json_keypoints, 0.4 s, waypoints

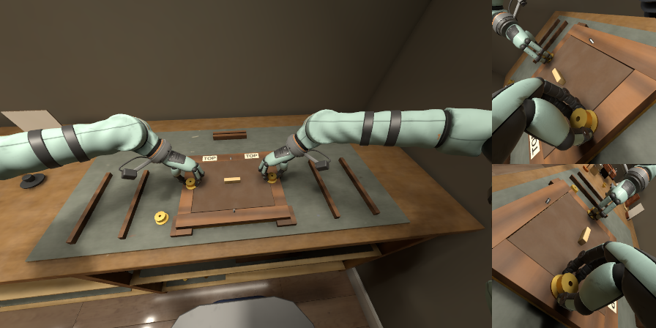R 489 -126 51, 0 0 -100, 10 99 0, 19, tips 11 22 104, 22 54 105, 5 53 104. L 488 123 50, 0 0 -100, 1 100 0, 19, tips 14 -22 104, 21 -55 106, 5 -52 104. Base. Camera 185 -9 461, 66 -8 -75, -9 -100 2
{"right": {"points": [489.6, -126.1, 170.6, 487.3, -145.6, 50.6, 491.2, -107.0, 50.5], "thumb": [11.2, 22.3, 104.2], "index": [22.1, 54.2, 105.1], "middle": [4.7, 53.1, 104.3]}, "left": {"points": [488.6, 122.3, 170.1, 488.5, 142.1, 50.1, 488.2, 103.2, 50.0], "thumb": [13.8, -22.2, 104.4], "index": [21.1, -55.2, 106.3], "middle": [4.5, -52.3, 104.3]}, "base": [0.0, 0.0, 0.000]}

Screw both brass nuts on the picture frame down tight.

{"right": {"points": [488.9, -126.3, 170.1, 480.3, -136.2, 50.2, 495.0, -118.3, 49.9], "thumb": [17.0, 50.2, 93.1], "index": [18.1, 39.2, 100.1], "middle": [4.3, 41.0, 98.9]}, "left": {"points": [486.3, 121.6, 170.2, 492.3, 131.2, 50.2, 479.8, 112.6, 50.1], "thumb": [15.4, -53.9, 90.5], "index": [16.8, -34.1, 97.4], "middle": [4.5, -40.1, 98.6]}, "base": [-0.1, 0.2, 0.000]}
